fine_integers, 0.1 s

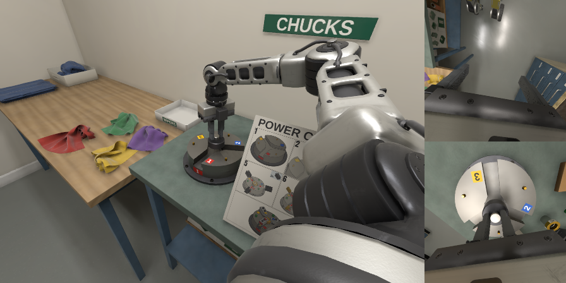R 426 -527 983, 0 0 -100, -41 -91 0, 23. L 358 188 1308, 0 0 -100, 0 100 0, 110. Base. Head -53 36. Camera 94 -70 1357, 49 -65 -58, -79 -61 0
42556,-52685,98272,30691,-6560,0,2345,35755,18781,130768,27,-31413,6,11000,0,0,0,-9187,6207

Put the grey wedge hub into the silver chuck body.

42533,-52637,98490,30689,-6554,-2,32,35711,18828,130762,25,-31417,13,11000,-16,-1,0,-9175,6205
